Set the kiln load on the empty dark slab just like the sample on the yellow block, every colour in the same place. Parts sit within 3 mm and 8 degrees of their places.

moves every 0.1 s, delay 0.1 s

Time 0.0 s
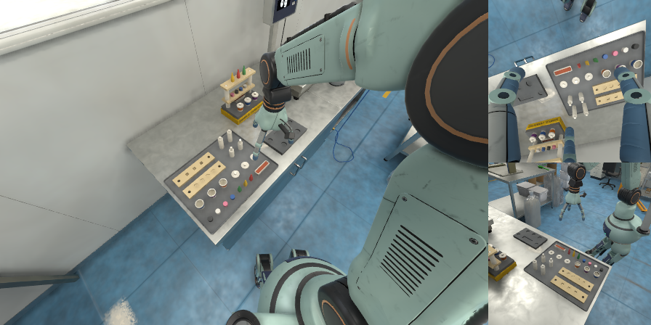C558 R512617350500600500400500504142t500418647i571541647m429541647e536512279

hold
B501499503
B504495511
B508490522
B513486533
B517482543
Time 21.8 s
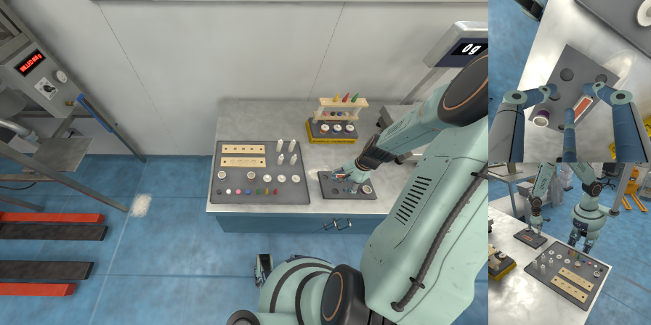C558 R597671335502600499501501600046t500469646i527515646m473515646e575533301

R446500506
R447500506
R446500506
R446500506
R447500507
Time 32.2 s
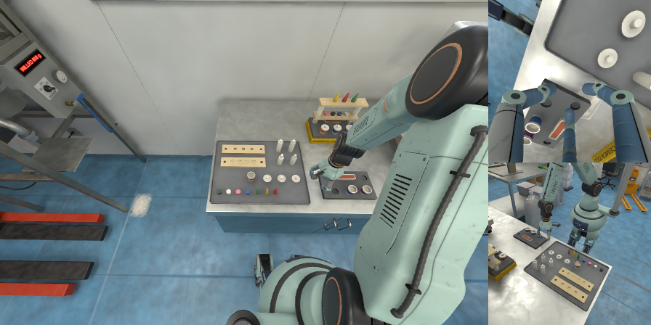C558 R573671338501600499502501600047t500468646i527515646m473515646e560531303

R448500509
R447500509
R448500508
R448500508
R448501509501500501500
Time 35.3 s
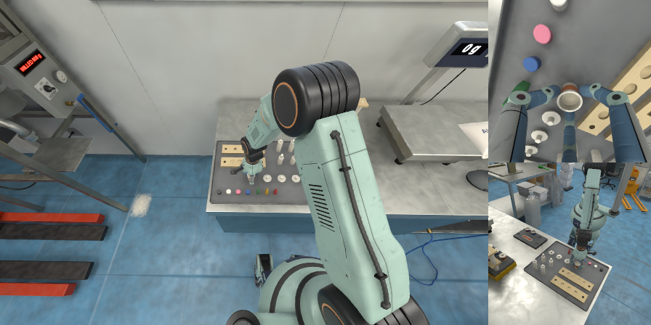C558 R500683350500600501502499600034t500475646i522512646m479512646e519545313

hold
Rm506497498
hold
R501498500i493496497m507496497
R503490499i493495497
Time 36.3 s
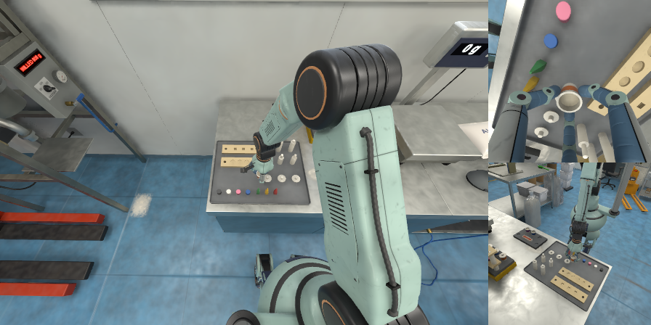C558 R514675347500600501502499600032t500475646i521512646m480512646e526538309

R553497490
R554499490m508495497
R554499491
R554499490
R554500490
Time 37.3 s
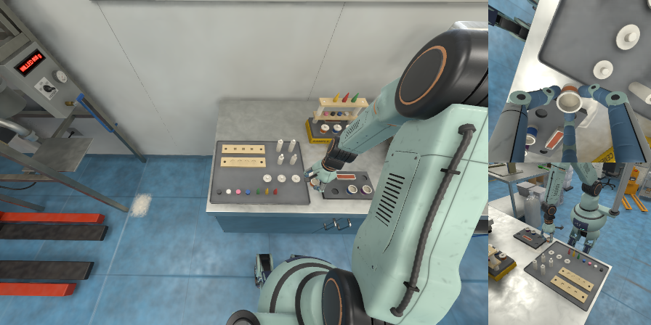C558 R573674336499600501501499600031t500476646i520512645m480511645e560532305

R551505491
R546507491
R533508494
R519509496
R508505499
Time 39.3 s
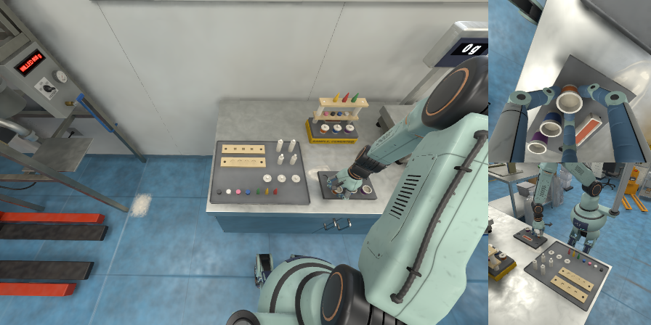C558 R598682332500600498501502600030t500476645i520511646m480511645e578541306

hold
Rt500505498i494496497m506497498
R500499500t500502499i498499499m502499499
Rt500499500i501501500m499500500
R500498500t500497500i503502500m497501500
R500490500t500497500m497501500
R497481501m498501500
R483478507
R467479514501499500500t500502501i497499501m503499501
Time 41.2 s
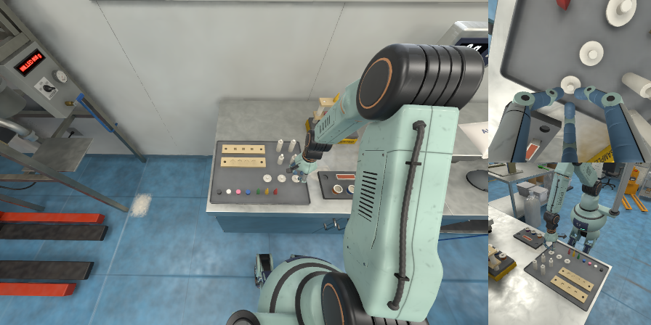C558 R556679349500600500501500600018t500481645i514508645m486508645e551539312

Rt500499501i503502502m497501502
hold
hold
R500505500m497502501
R500510500
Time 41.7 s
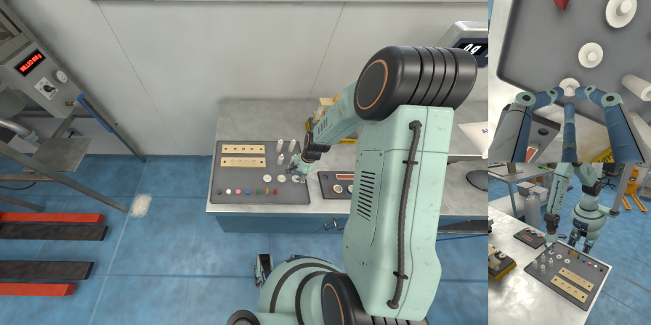C558 R555680349500600500501500600022t500481646i517510647m484509646e551540313

R500512500
R500512500t500505500i495497500m505498500
R500508499
R500504500t500505500i495497500m505497500
Rt500505500i494497499m505497499
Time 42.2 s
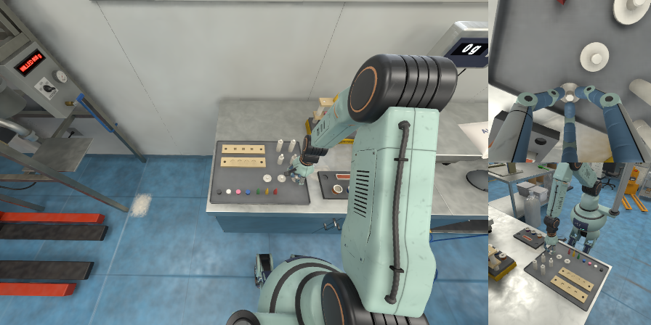C558 R555686349500600500501500600017t500484647i515508647m486509647e552544316

Rt500505500i495497500m505497500
Rt500501500i499499500m501499500
Rt500503498i495497497m505497497
R500499500t500507496i491495494m509495494
R501491500t500509495i488493493m511493493
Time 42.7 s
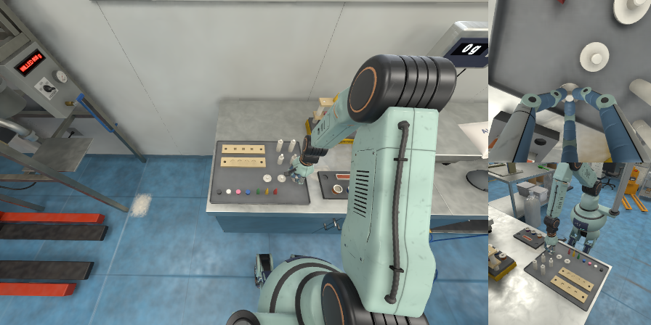C558 R555686349500600500501500600010t500487647i511506647m489507647e552544316

R503481499
R513472497i489494494m510494494
R525467494
R537472491
R545481489
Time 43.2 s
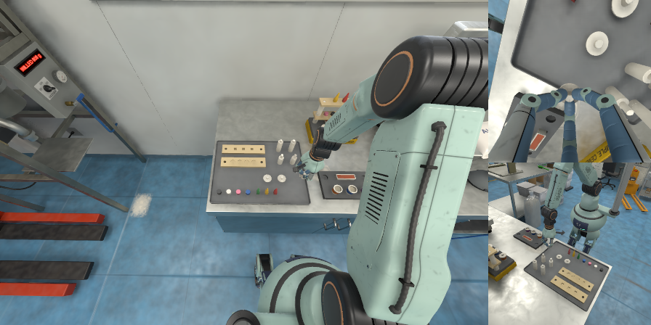C558 R563673347500600501501499600009t500487646i511506647m489506646e554535309

R549488489
R550493488
R550496488
R551498488
R550500487
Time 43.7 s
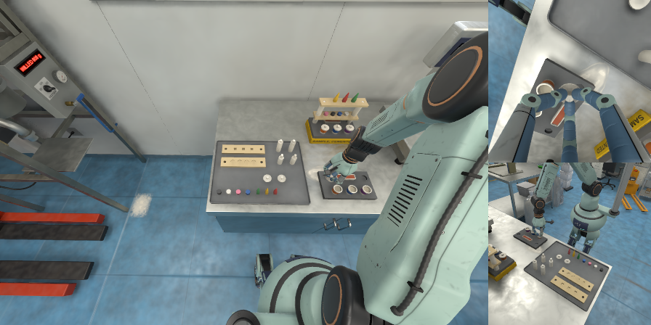C558 R590668341500600500501500600009t500487646i511506647m489506646e568531302

R551501487
R551502488
R551503488
R547505488
R542507489
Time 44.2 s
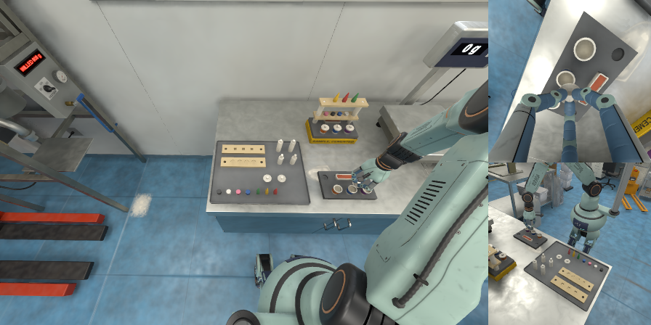C558 R618669334500600500501500600009t500487646i511506647m489506646e583535298

R530508493
R517508496
R507505498
hold
hold
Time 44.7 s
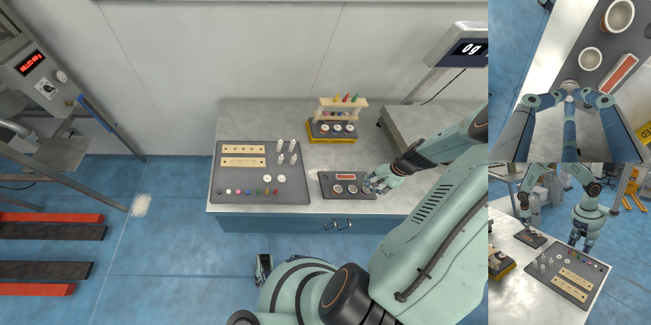C558 R630672331500600500501500600009t500487646i511506647m489506646e592540297

Ri490493494
hold
hold
R500502501
R500503501
R499504500
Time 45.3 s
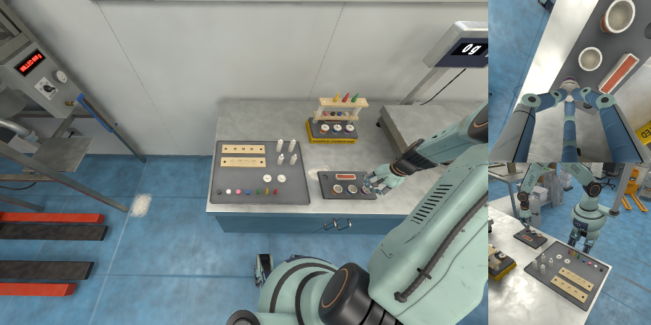C558 R630672331500600500501500600009t500487646i511506647m489506646e592541297

R499504500
R500504500
R501504500
R500504500
R500504500
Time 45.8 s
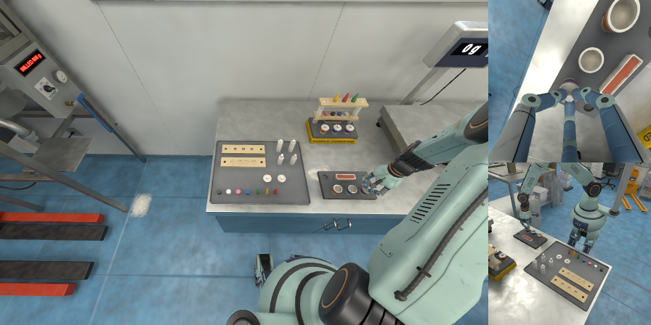C558 R630675331500600500501500600009t500487646i511506647m489506646e593542298

R500503500
R500502500
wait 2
R500501500t500504498i495497497m505497497
Rt500501500i499500500m501500500
Rt500498500i502501500m498501500
R499499500t500496500i504502500m496502500
R497493501t500495500i504502500
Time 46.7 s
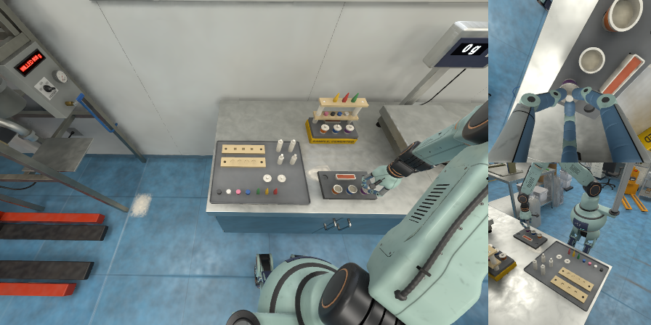C558 R630675331500600500501500600012t500485647i512507647m488507646e593543298

R492485502t500497500
R476484505i502502500m498501500
R459488508t500498500i502502500m498502500
R450492510m498501500
R448494511
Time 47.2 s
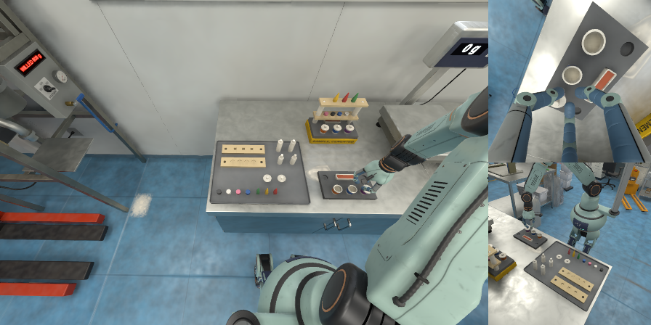C558 R616669334501600500501500600021t500481646i516509646m484509646e585536298

R448497511
R447499511i501500500
R447499511
R447499511
R447500510
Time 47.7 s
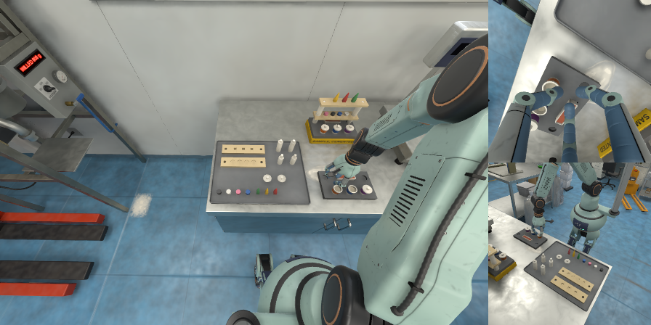C558 R587668340501600500501500600023t500480646i517510647m483510646e569531301

R447501510
R448502511
R448503511
R448506510
R448510510
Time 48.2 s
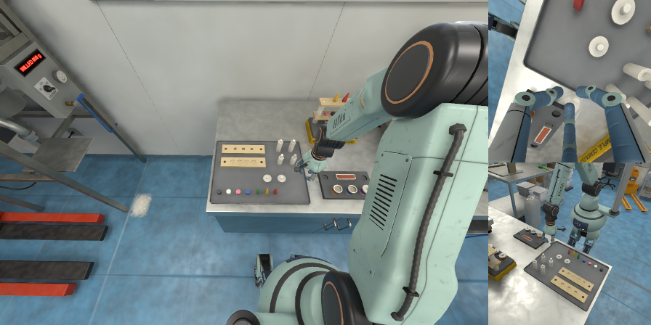C558 R558669345501600500501500600023t500480646i517510647m483510646e554530305

R453517509
R461521508
R476521505
R489518502
R497510500
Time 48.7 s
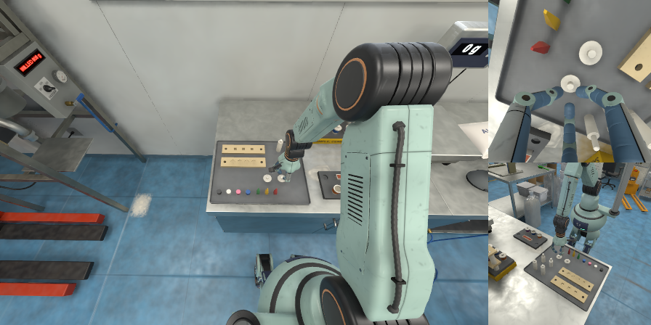C558 R538679349501600500501500600023t500480646i517510647m483510646e541538312

hold
hold
hold
hold
R500505500
R500510500
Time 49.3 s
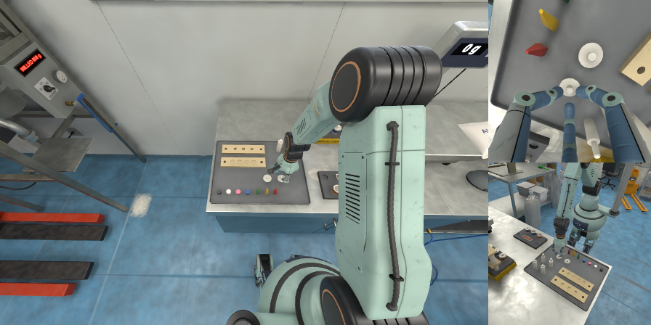C558 R538680349500600500501500600023t500480646i517510647m483510646e541540313

R500513500
R500512500t500505500i496498500m504498500
R500508499
R500503500t500505500i496498500
R500501500t500505500i495498500m504498500
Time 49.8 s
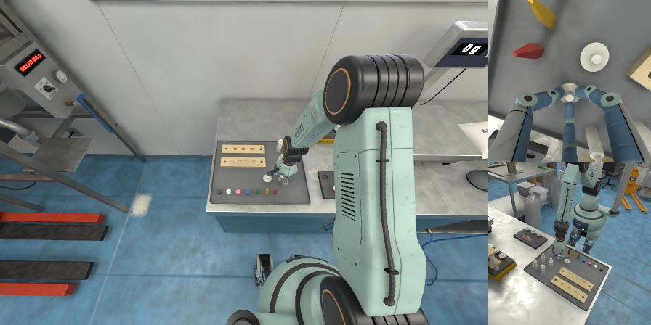C558 R538686349500600500501500600018t500484647i515509647m485508646e541544316

Rt500505500i496498500m504498500
Rt500505500i496497500m504498500
Rt500502499i497498499m502498499
R500499500t500505497i493496496m506496496
R501491500t500508495i489494493m510494493
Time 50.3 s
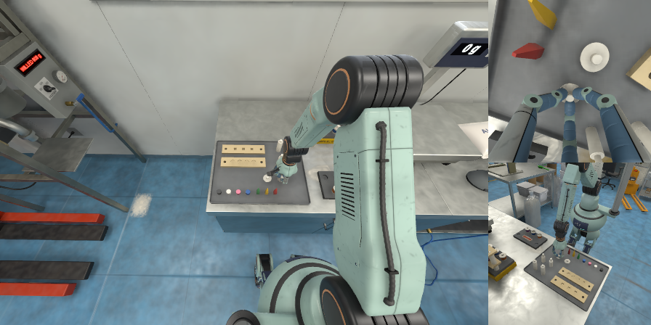C558 R538686349500600500501500600011t500488647i512507648m488507647e541544316

R503481500i489493493m511494493
R514472497i490494494
R526468494m510494495
R538473491t500508496
R546481489
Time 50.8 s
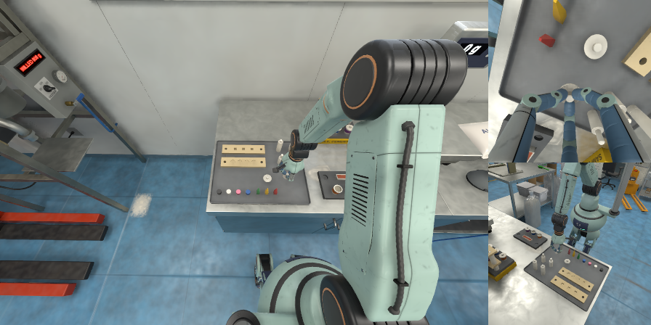C558 R542676348500600501501499600009t500488646i511506646m489506646e545535309

R550488489
R551493489
R551497488
R551498488
R551499488
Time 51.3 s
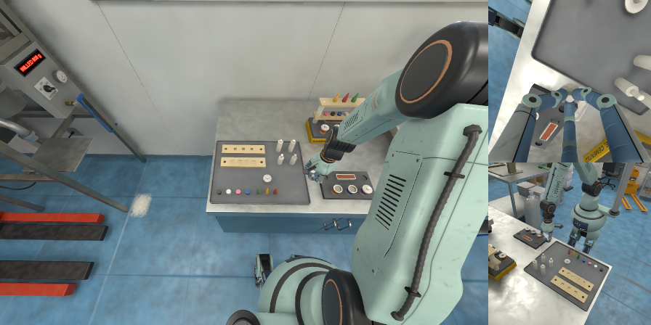C558 R571668342499600500501500600009t500488646i511507646m489506646e559530303

R552501487
R551502488
R551503488
R548505488499501499500
R542507490
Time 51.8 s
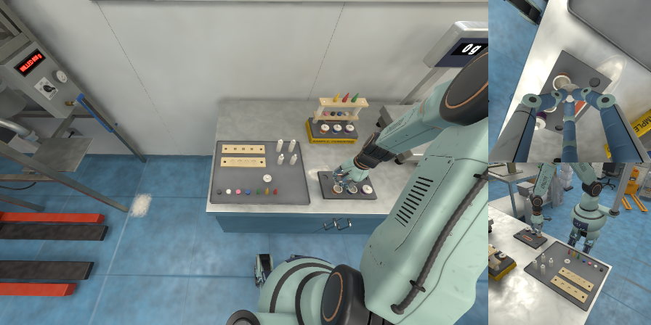C558 R599669335499600500501500600009t500488646i511506646m489506646e575532299

R530508493500500499500
R518508496
R508506498
hold
hold
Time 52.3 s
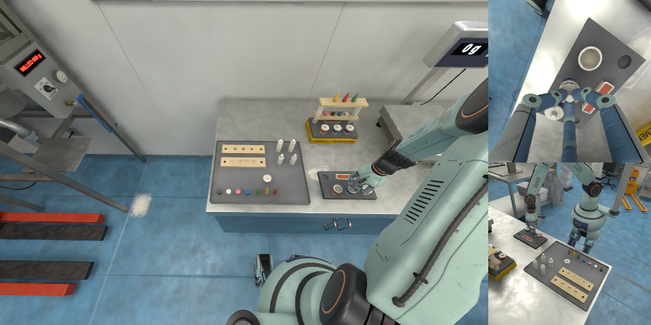C558 R614673331500600500501500600009t500488646i511506646m489506646e584536299

hold
hold
R500501500
R500503499
R500504499
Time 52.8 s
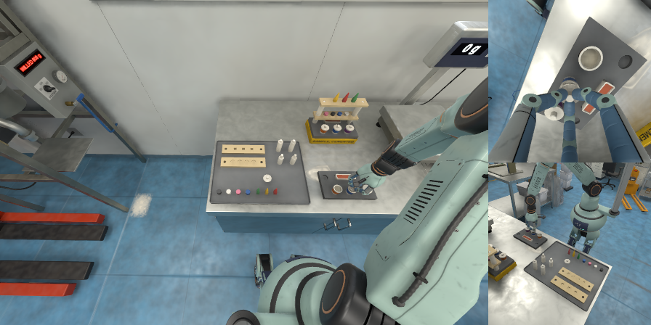C558 R614673331500600500501500600009t500488646i511506646m489506646e584536299

R500504500
R500504500
R500504500
R500504500
R500504500
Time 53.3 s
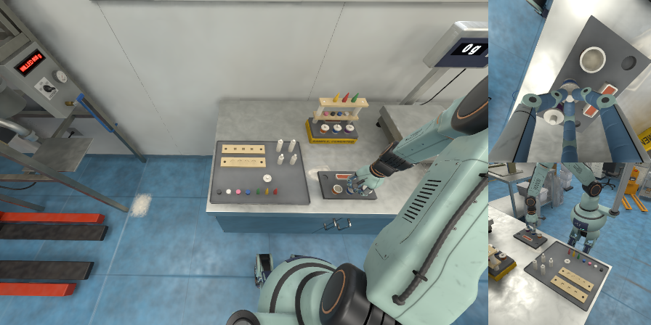C558 R614675331500600500501500600009t500488646i511506646m489506646e584538300

R500503500
R500500500
Ri491493494
hold
hold
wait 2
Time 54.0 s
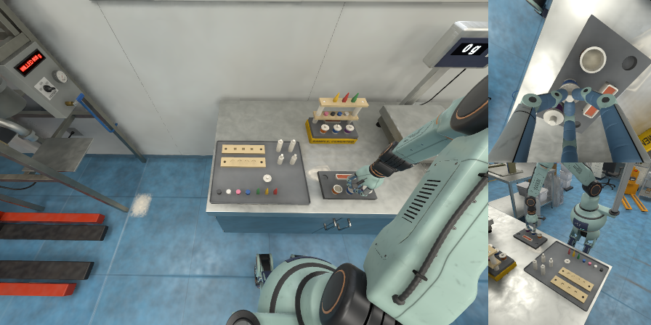C558 R614676331500600500501500600009t500488646i511506646m489506646e585538300

Ri491494495
Rt500504499i496497498m505497498
R500499500t500499500i501500500m499500500
Rt500498500i502501500m498501500
R499498500t500496500i503502500m496502500
R497491501t500496500i503502500
R491484502
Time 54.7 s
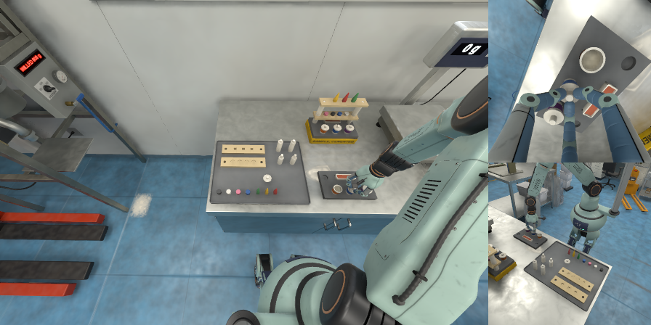C558 R613675331500600500501500600015t500485647i514508646m486508646e584538300

R475484505t500498500i502501500m498501500
R459488508t500498500i502501500m498501500
R449492510t500498500i502501500
R447495511m499501500
R446498511
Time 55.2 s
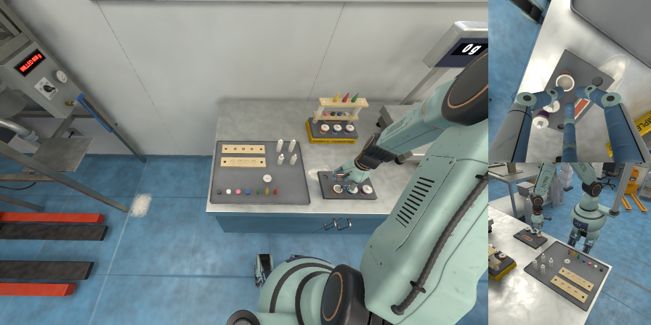C558 R594668335501600500501500600022t500481647i517509646m483509646e573531299

R446499511
R446499511
R446500511
R447500510
R446500510
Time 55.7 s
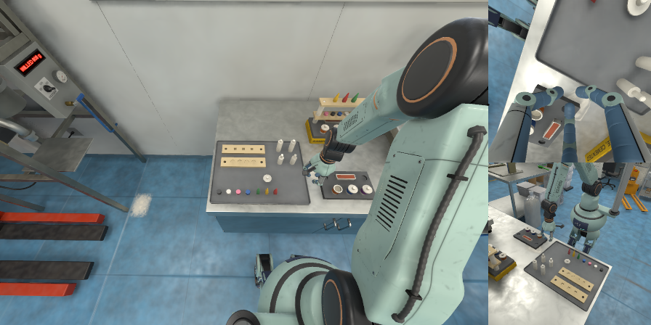C558 R565668341501600500501500600023t500480647i517510647m483510646e557529302

R446502511
R446504511
R447507510
R449510510
R453516510
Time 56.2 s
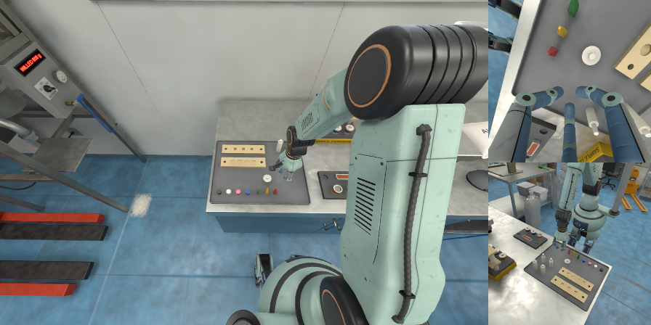C558 R535670347501600500501500600023t500480647i517510647m483510646e541531306

R460521508
R475522504
R489518502
R497510501501500501500
hold
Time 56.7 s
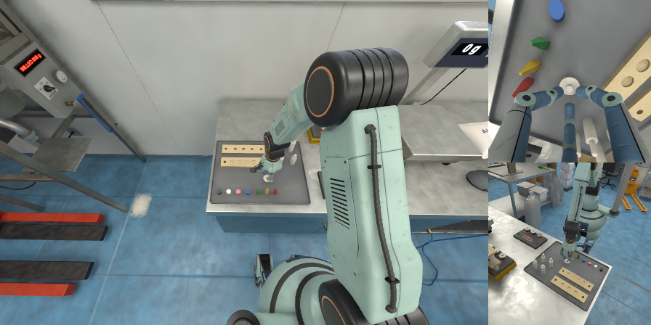C558 R520680350501600500502500600023t500480647i517510647m483510646e530540312

hold
hold
hold
R501505500
R500510500
R500512500
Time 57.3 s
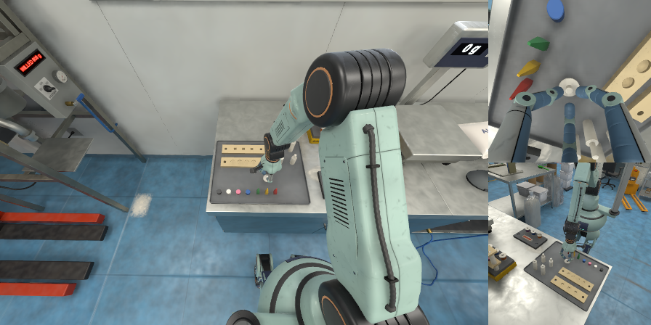C558 R520680350500600501501499600023t500480647i517510647m483510646e530541313

R500512499t500505500i496498500m504498500
R500508500
R500504500t500505500i496498500m504498500
Rt500505500i495497500m504497500
Rt500505500m504497500
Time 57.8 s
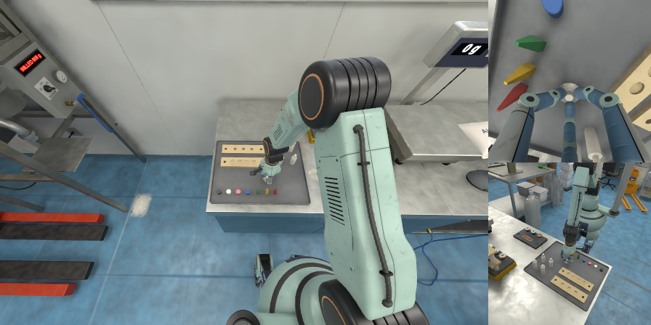C558 R520686350500600500501500600015t500485647i514508647m486508647e530545315

Rt500506500i495497500m504497500
Rt500503498i497498498m503498498
R500499500t500506496i493496495m507496495
R501491500t500509494i489493492m512493492
R503480500
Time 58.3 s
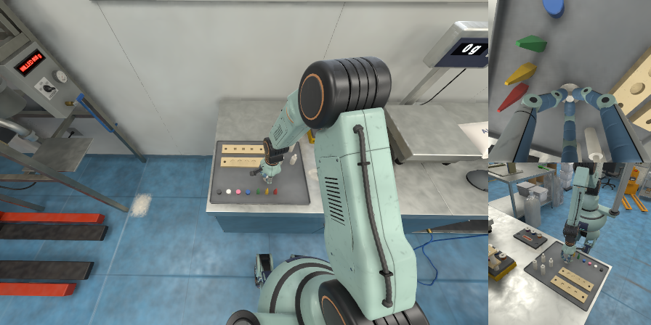C558 R520685349500600500501500600010t500488647i511507646m488507646e530545315

R514471497i489494494m511494494
R527468494
R539474491
R547481490
R551488489
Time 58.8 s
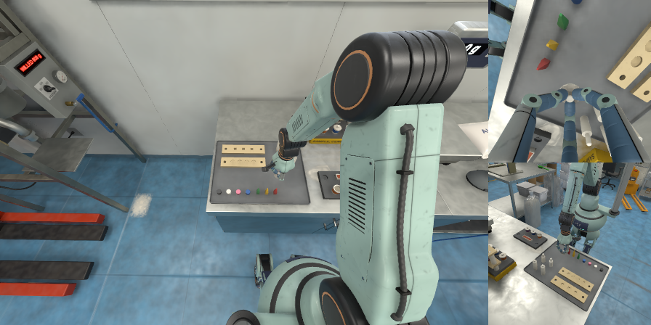C558 R534671346500600501501499600009t500488646i511506646m489507646e537533307

R551493489
R552496488
R552498488
R552500488
R552501488
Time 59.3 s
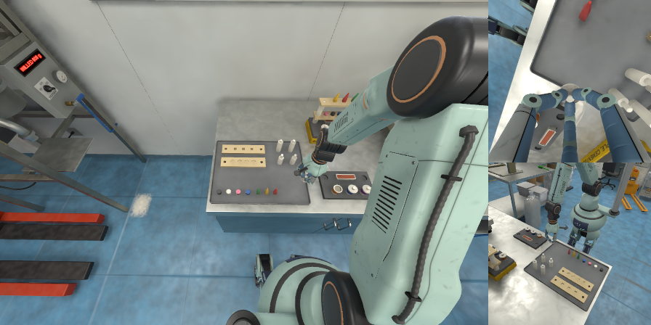C558 R562668340499600501501499600009t500488646i511506646m489507646e553528302

R552502488499500499500
R551503488
R549505489
R544507490
R531508492
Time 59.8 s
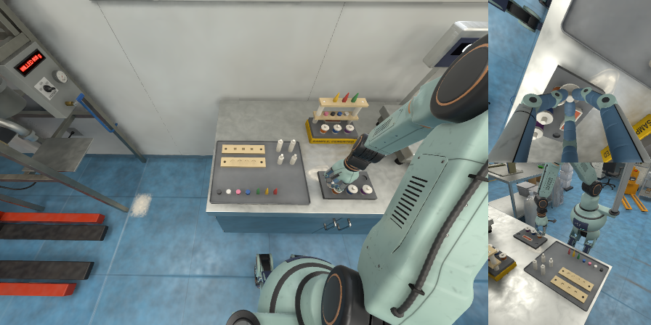C558 R590670333500600500501500600009t500488646i511506646m489507646e569530300

R518509495
R507505498
R502502500
hold
hold
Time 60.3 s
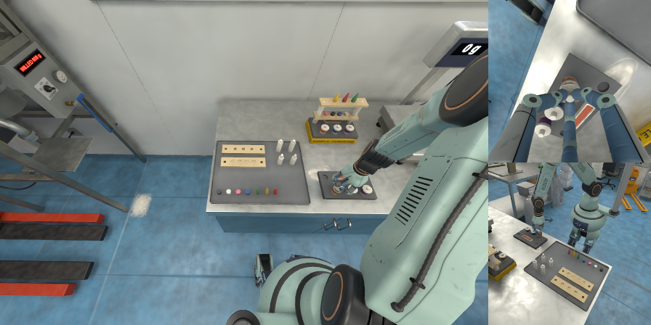C558 R597672332500600500501500600009t500488646i511506646m489507646e575533301

hold
R500501500
R500503500t500508496m510493494
R500504500
R500504500
R500504500
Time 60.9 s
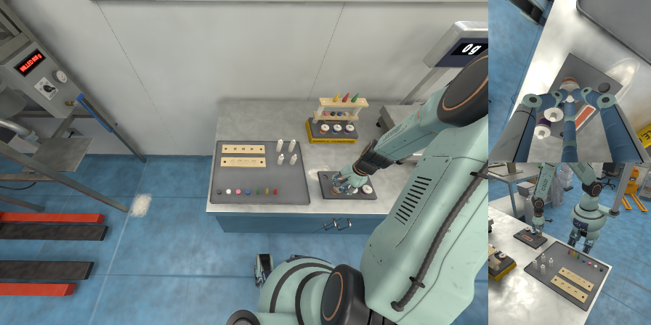C558 R597674332500600500501500600009t500488646i511506646m489507646e575534301

R500504500
R500504500
R500504500
R500503500
R500500500
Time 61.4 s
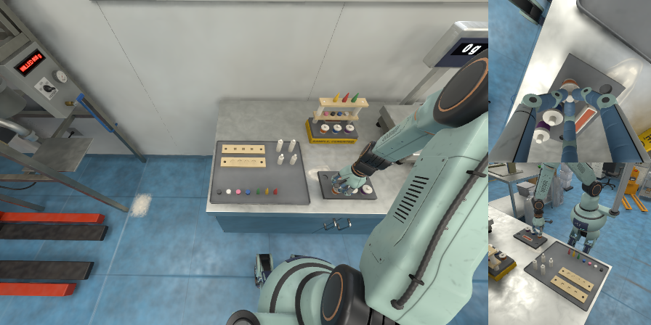C558 R597676332500600500501500600009t500488646i511506646m489507646e576535302

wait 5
Rt500507497i491495496m509494495
R500499500t500503499i496498498m504497498
Rt500499500i501500500m499500500
R500498500t500498500i502501500m498501500
R499491501t500496500i504502500m496502500
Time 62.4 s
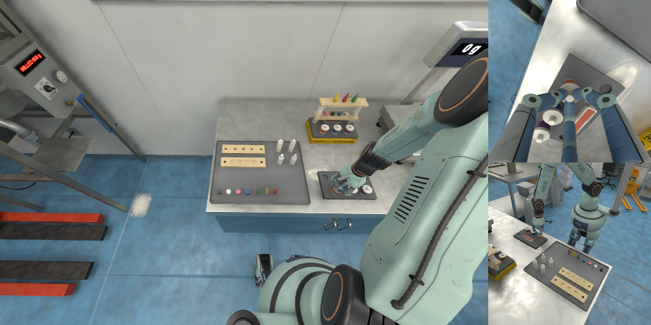C558 R597675332500600500501500600012t500487647i512507647m487507647e576535302

R496483504m497502500
R485479514t500496500
R474480525t500495500i504502500m496502500
R466485533t500491500i507504500m493504500
R463492536
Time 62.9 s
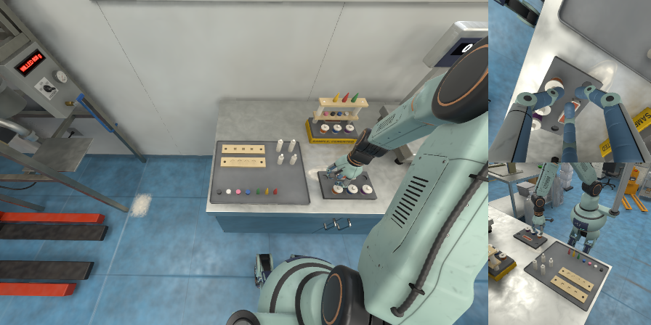C558 R589666339501600500501500600023t500481647i517509646m483510646e569530300

R462497537
R461499537
R461500537501500501500i501501500
R461501537
R464503534
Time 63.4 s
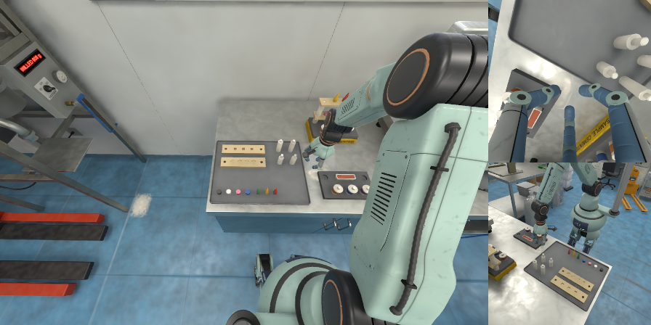C558 R568665360501600500501500600035t500474647i522513646m478513647e558534307

R468503531
R476504523
R485505514
R493503507
hold
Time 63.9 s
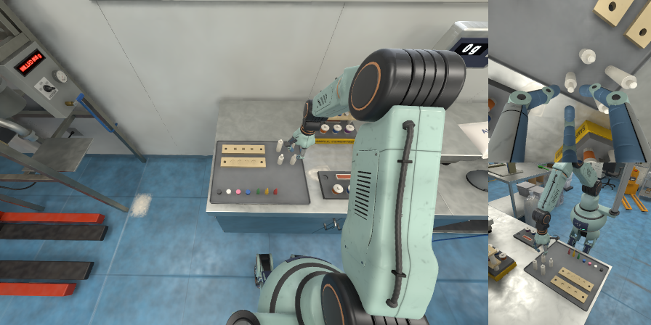C558 R554667373500600500501500600035t500474647i522513646m478513647e550541314

hold
hold
hold
R500509500
R500519500
R500524500
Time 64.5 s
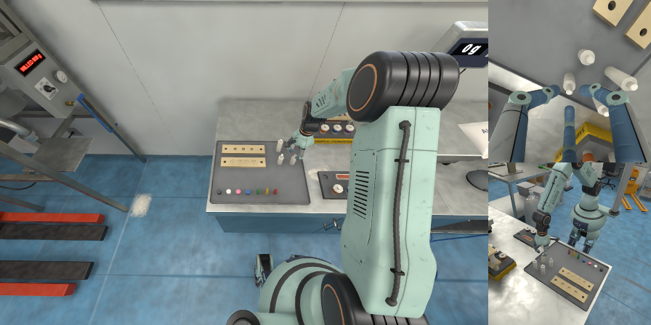C558 R554669373500600500501500600035t500474647i522513646m478513647e550542315

R501524500
R501522499
R500517500t500506500i496498500m504498500
R500510500
R500505499t500506500i496497500m504498500
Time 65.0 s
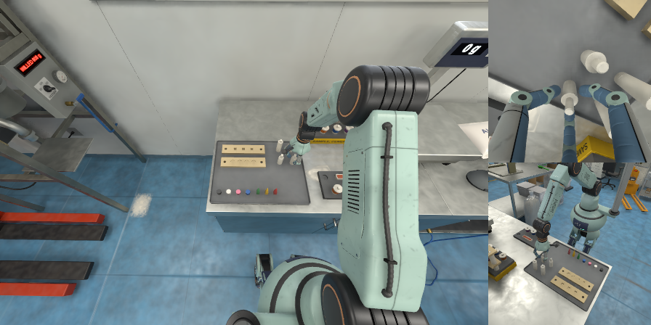C558 R554680373500600500501500600031t500477647i521512647m479512647e550550320

Rt500506500i496497500m504498500
Rt500506500i496497500m504498500
Rt500500499i499500500m504498500
Rt500503499i497498499m502498499
Rt500506497i493496496m506496496
Rt500510496i489493495m509494495
